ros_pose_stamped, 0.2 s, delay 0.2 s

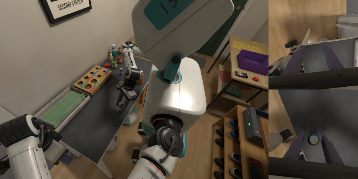R 295 -10 59, 24 25 -94, 73 -68 0, 49. L 413 343 179, 0 0 -100, 97 -23 1, 52. Base. Camera 137 394 728, 12 -65 -75, -97 -24 5
right_pose: {position: {x: 0.2946, y: -0.0097, z: 0.0594}, orientation: {x: -0.903, y: -0.392, z: -0.162, w: 0.070}}
right_gripper: {position: 0.0488}
left_pose: {position: {x: 0.4130, y: 0.3426, z: 0.1793}, orientation: {x: 0.784, y: 0.621, z: 0.001, w: 0.003}}
left_gripper: {position: 0.0519}
base: {forward: 0.0000, left: 0.0000, turn_left: 0.000}

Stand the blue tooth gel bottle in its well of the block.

right_pose: {position: {x: 0.2947, y: -0.0098, z: 0.0596}, orientation: {x: -0.903, y: -0.392, z: -0.162, w: 0.069}}
right_gripper: {position: 0.0389}
left_pose: {position: {x: 0.4131, y: 0.3425, z: 0.1793}, orientation: {x: 0.784, y: 0.621, z: 0.001, w: 0.003}}
